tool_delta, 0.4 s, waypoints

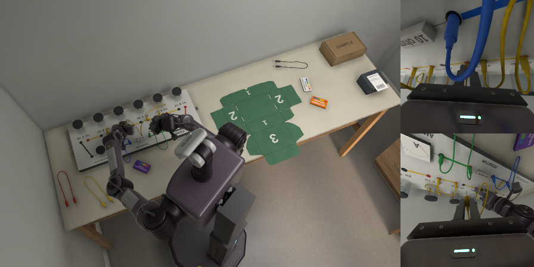R -249 1567 854, -51 77 40, -61 0 -79, 11. L -414 1698 916, 1 75 66, -100 0 2, 11. Base. Camera 2612, 0 89 45, 100 0 0

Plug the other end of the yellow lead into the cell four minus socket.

R499500503500500500489 L517501515500503500489
